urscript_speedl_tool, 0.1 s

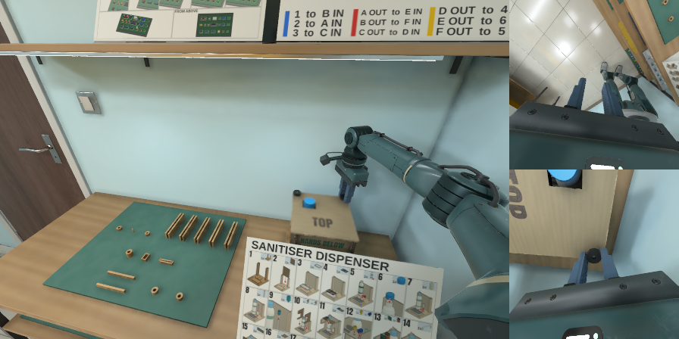R 298 442 587, 1 100 -1, -13 1 99, 24. L -433 243 22, -1 100 0, 91 1 41, 31. Base. Head -24 30. Camera 673, 0 50 87, 100 0 0

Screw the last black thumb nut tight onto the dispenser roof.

speedl(in_tool([-0.002, 0.001, 0.003, 0.04, 0.01, 2.03]), a=5) # right
rq_move(255) # right
speedl(in_tool([0.000, 0.000, 0.000, 0.00, 0.00, 0.00]), a=5) # left
rq_move(184) # left
set_base([0.000, 0.000, 0.00])
set_head([0.00, 0.00])
